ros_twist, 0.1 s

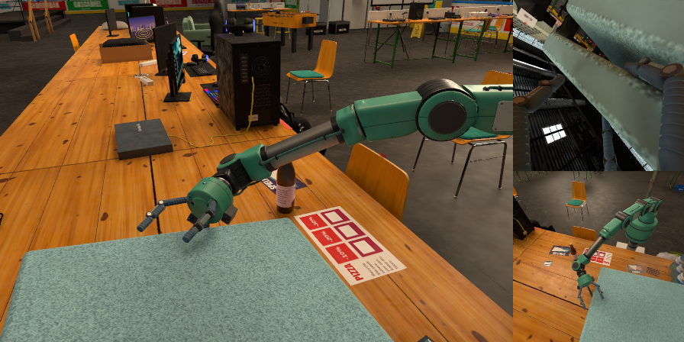R -253 -1102 249, 71 -69 -14, -2 19 -98, 128. Camera 378 -1095 729, -85 26 -45, 30 95 -2

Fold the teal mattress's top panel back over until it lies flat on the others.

twist: {linear: {x: 0.003, y: -0.010, z: -0.017}, angular: {x: 0.01, y: 0.06, z: -0.03}}
gripper: {position: 0.128}
